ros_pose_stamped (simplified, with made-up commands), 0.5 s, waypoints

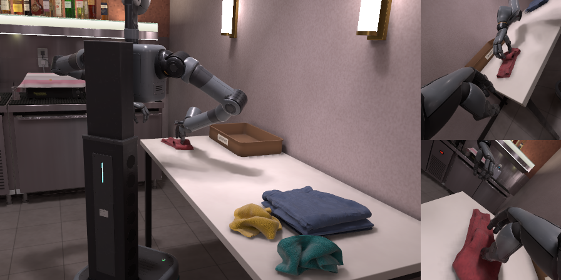R 402 -66 845, 17 19 -97, 67 70 26, 46, tips 17 17 123, 26 79 125, 6 79 125, -15 79 121. L 453 229 904, 6 -19 -98, -28 94 -20, 28, tips 17 -25 124, 26 -69 125, 6 -69 124, -15 -69 121. Base. Camera -1388 -1015 1367, 89 38 -25, 40 -91 4
right_pose: {position: {x: 0.4020, y: -0.0665, z: 0.8449}, orientation: {x: 0.370, y: 0.920, z: 0.123, w: 0.044}}
right_gripper: {position: 0.0460}
right_thumb: {thumb_x: 0.0168, thumb_y: 0.0167, thumb_z: 0.1235}
right_index: {index_x: 0.0265, index_y: 0.0790, index_z: 0.1250}
right_middle: {middle_x: 0.0056, middle_y: 0.0794, middle_z: 0.1246}
right_ring: {ring_x: -0.0154, ring_y: 0.0787, ring_z: 0.1212}
left_pose: {position: {x: 0.4531, y: 0.2285, z: 0.9036}, orientation: {x: -0.142, y: 0.985, z: -0.101, w: 0.016}}
left_gripper: {position: 0.0278}
left_thumb: {thumb_x: 0.0168, thumb_y: -0.0247, thumb_z: 0.1235}
left_index: {index_x: 0.0255, index_y: -0.0689, index_z: 0.1246}
left_middle: {middle_x: 0.0056, middle_y: -0.0689, middle_z: 0.1245}
left_ring: {ring_x: -0.0146, ring_y: -0.0692, ring_z: 0.1209}
base: {forward: 0.0000, left: 0.0000, turn_left: 0.000}

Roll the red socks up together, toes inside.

right_pose: {position: {x: 0.4011, y: -0.0671, z: 0.8355}, orientation: {x: 0.365, y: 0.911, z: 0.178, w: 0.070}}
right_gripper: {position: 0.0430}
right_thumb: {thumb_x: 0.0170, thumb_y: 0.0164, thumb_z: 0.1233}
right_index: {index_x: 0.0264, index_y: 0.0762, index_z: 0.1250}
right_middle: {middle_x: 0.0056, middle_y: 0.0767, middle_z: 0.1245}
right_ring: {ring_x: -0.0151, ring_y: 0.0775, ring_z: 0.1213}
left_pose: {position: {x: 0.4532, y: 0.2285, z: 0.9038}, orientation: {x: -0.142, y: 0.985, z: -0.101, w: 0.016}}
left_thumb: {thumb_x: 0.0169, thumb_y: -0.0249, thumb_z: 0.1236}
left_index: {index_x: 0.0251, index_y: -0.0686, index_z: 0.1250}
left_middle: {middle_x: 0.0056, middle_y: -0.0687, middle_z: 0.1246}
left_ring: {ring_x: -0.0142, ring_y: -0.0689, ring_z: 0.1209}
